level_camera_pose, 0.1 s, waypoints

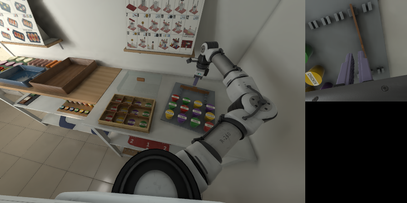R 289 441 548, -1 100 0, 43 0 90, 10. Base. Camera 533, 0 76 65, 100 0 0
R572610387499600500543500590010 B500500500

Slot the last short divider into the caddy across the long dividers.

R576610389500600500538500593010 B501500500
